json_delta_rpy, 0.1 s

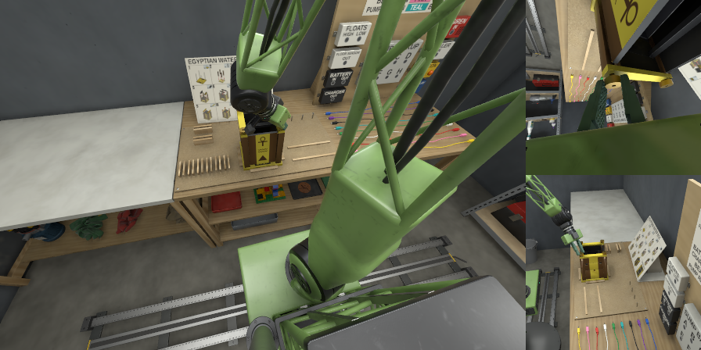R 487 -14 203, 34 -50 -80, 83 56 0, 24. Camera 11 176 599, 57 -15 -81, -25 -97 0

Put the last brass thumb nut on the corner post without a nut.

{"arm": {"position": {"x": 0.3, "y": -0.1, "z": 0.0}, "grip": 0.38}}
